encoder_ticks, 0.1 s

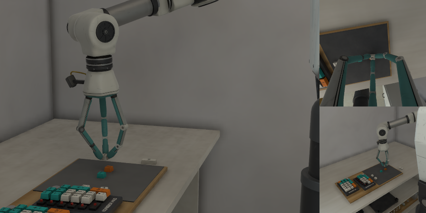R joints 78 48 -98 94 -103 78 2, 496 -218 54, -3 -8 -100, -69 -72 8, 13, tips 0 -14 199, 12 7 199, -9 6 199. Torso joints 396. Base. Camera 138 891 399, 20 -96 -20, -98 -20 1
2935,2589,936,3113,879,2935,2074,13,0,-14,199,12,7,199,-9,6,199,396,0,0,2048

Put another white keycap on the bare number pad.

2923,2477,951,3109,864,2985,2442,0,0,-9,198,6,2,197,-6,3,197,396,0,0,2048
